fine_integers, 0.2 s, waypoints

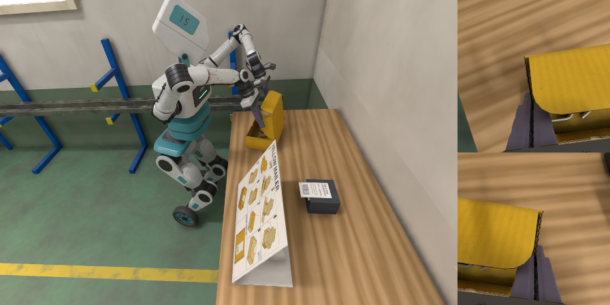R 497 -93 157, 41 -1 -91, -3 -100 0, 2. L 503 122 156, 41 -1 -91, -3 -100 0, 2. Base. Camera 700 -1043 820, -29 70 -65, 94 33 -7
49718,-9288,15721,30648,-426,6586,195,50324,12178,15630,30624,-493,6611,195,0,0,0

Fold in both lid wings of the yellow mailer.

48777,-8715,14860,30165,-2101,8264,27,49446,11649,14764,30229,1165,8393,0,0,-1,-2
